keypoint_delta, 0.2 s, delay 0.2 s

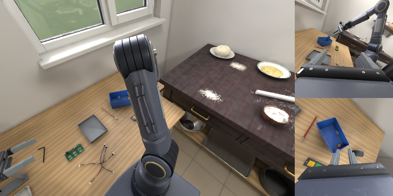R -107 573 603, -38 83 41, 16 -38 91, 26. L -441 483 163, 76 7 65, 62 -37 -69, 110. Camera 1439, 0 75 66, 100 0 0

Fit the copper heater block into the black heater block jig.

R457539523549513509544508507 L500500500500500500500500500
